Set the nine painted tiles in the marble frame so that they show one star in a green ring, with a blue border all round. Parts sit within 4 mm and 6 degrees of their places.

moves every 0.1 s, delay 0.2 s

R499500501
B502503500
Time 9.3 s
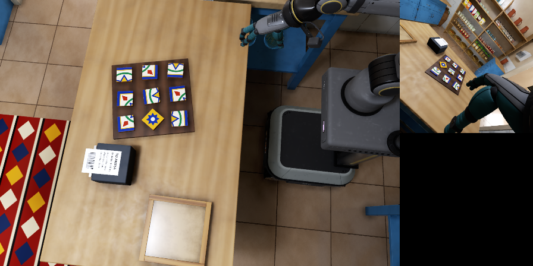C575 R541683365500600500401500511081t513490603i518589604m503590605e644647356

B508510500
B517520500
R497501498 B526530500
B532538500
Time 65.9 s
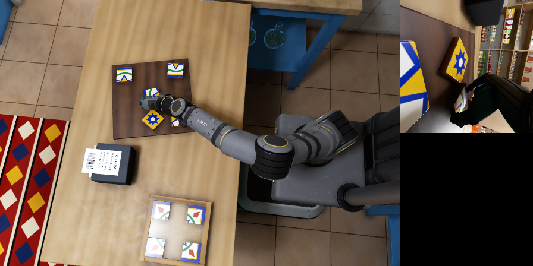C575 R457753356489572568401500484033t513507604i513570605m505537556e542679289

R510477466500489500500
R515480450500485500500
R517485442500483500500m500501498
R518489438500482500500
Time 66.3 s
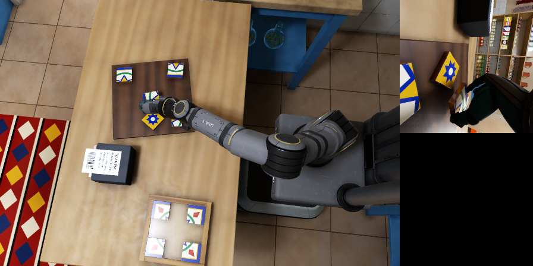C575 R459746348483572567403500475033t513507604i513570605m505537554e547673288

R518492437500481500500
R517494436500480500500
R516495436500480500500
R515496436500481500500e531493487
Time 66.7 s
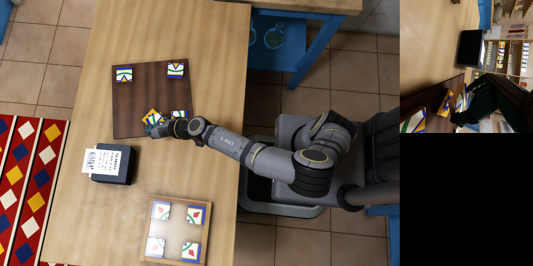C575 R464742326468572562411500454034t513507604i513570605m505538552e559668278

R515497437500481500500e529494490
R514498436500481499500e526495492
R513499436499481499500
R512499436499481499500
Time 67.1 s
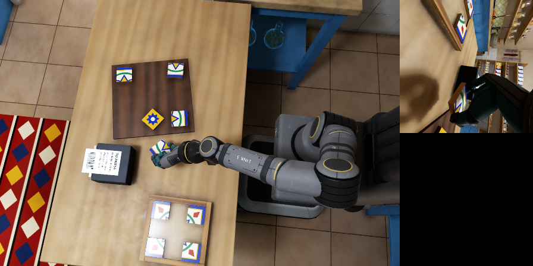C575 R470740302454572552425500434034t513507604i513570605m505538552e571665273

R512500437499480500500
R512500437500480500500e514501495
R511501437500480500500
R510502436500481500500
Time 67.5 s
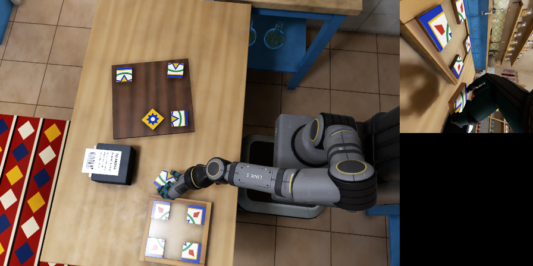C575 R474740278443572540443500418034t513507604i513570605m505538552e578663271

R509504437500481500500
R509505437500481500500e501508491
R508506440499481500500e498510490
R507507446499483500500e497512489
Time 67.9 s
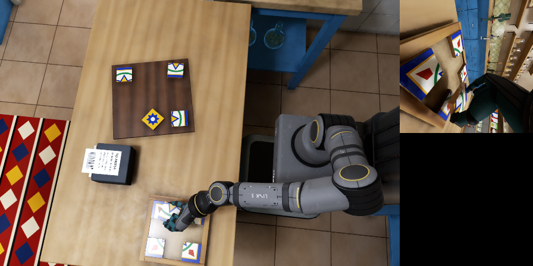C575 R477741254435572525464501407034t513507604i513570605m505538552e582664269

R505508456499486500500e495512490
R503509469500490500500
R502509482
R501506492500497500500
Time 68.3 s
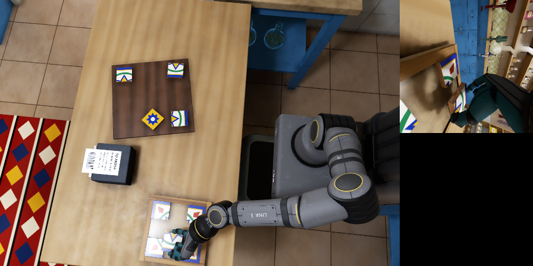C575 R479744236432572513482500402034t513507604i513570605m505538552e581668265

R500503497
hold
hold
hold
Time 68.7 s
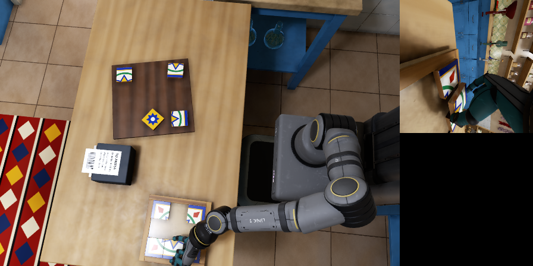C575 R480747231431572509487501401034t513507604i513570605m505538552e580671263

hold
R500501501
R500502501
R500504501
R499505501
R499506501
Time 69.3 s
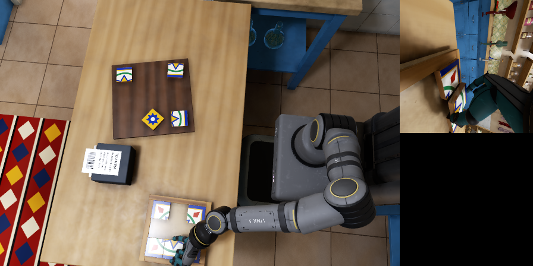C575 R480747231431572509487500401034t513507604i513570605m505538552e580671263

R499506501
R500505500
R500503499
R500501498
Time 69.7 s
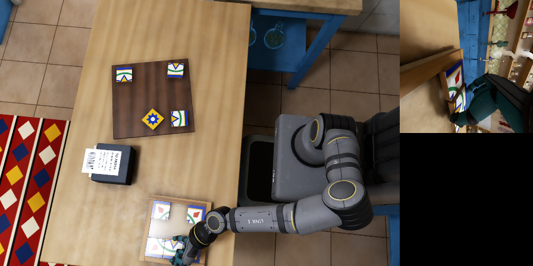C575 R480750231431572509487500401034t513507604i513570605m505538552e579673262

hold
hold
R499499500499499499500t500510500i500492500
R499499500499499498500t500504500i500497500
Rt501500500i500501500
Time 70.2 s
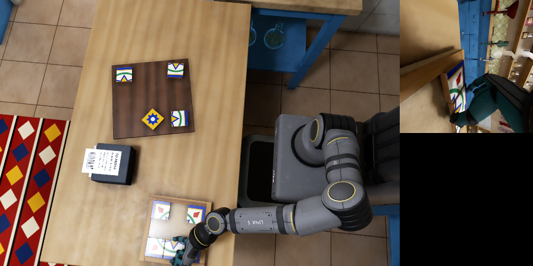C575 R480750230431572509487500401034t513507604i513570605m505538552e579673262

R499499500500500499500t500499500i500502500
Rt500499500i500502500
Rt499499500i500503500
Rt499497500i500505500
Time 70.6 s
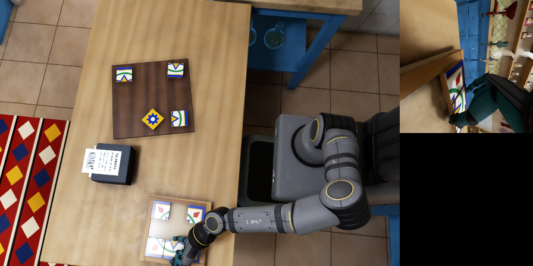C575 R479750230432573508488500401037t513505604i513571605m505538552e578673262

Rt499495500i500506500m500499504
Rt500497500i500504500m500500505
R500499502t500499500m500500506
R500493502t500501500m500500505
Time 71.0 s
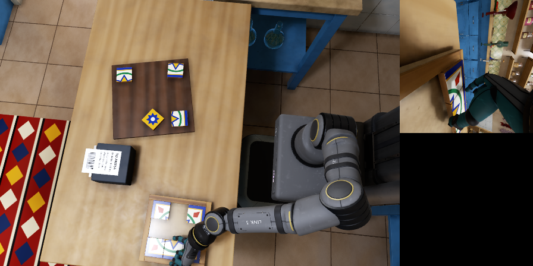C575 R479750230432573508488500401043t513501604i513576605m505537553e578673262

R500486504499501500500t500501500i500501500m500500504
R498481515494506500500t500499500m500499503
R495481528489511500500t500499500e506489508
R494485538486515500500e506492505
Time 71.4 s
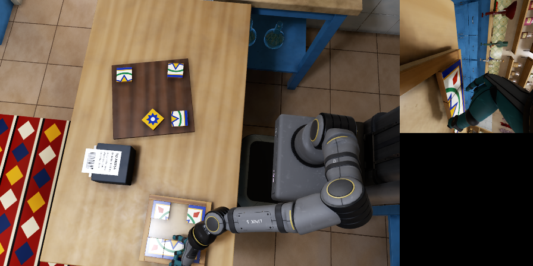C575 R479748230432573509488500401044t513500604i513578605m505537560e578671263

R493489541485516500500m500500501
R493492542484517501500
R493494542484517501500
R494495542485517501500
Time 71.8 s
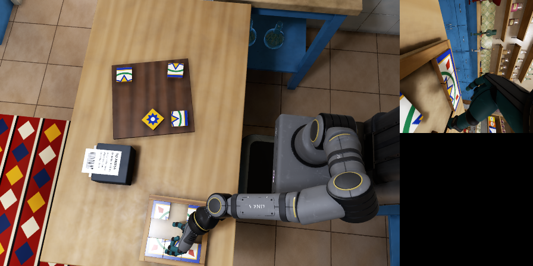C575 R478743241434575508472485405045t512499604i513578605m505536562e580668266

R494495542485516500500e497499502
R494496542485516500500e495500502
R493497542484517500500
R493498542484517501500
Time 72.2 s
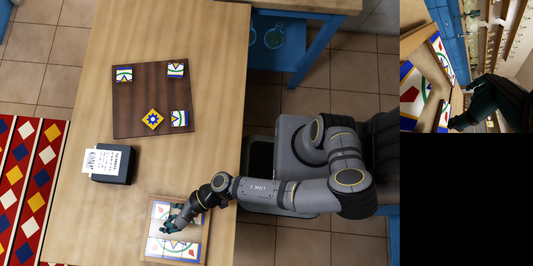C575 R476741254434575507456469416045t513499604i513578605m505536562e579666267

R493497542484517501500
R493498542485516501500
R493498542485516500500
R493498541485516500500e488501505
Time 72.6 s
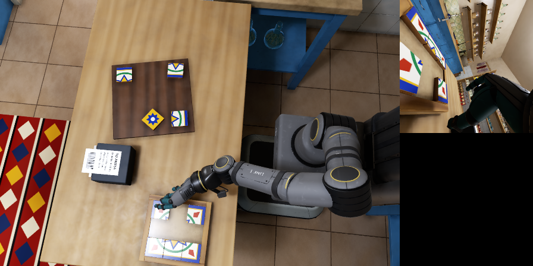C575 R473740271435576505439452437045t513499604i513578605m505536562e576666269

R493498542484517500500
R493499541484517501500
R492499542485517501500
R492499541485517501500
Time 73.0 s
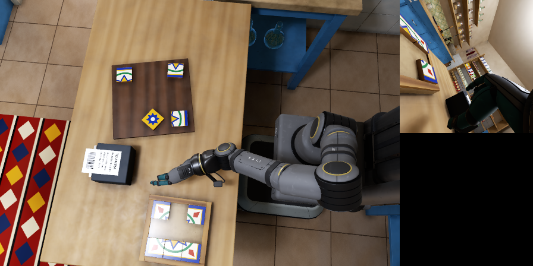C575 R471739286436577503428442461045t513499604i513578605m505536562e572666271

R492499541485517500500
R491499541484517500500
R490500541484516500500e484502509
R490500541485516501500e484504509
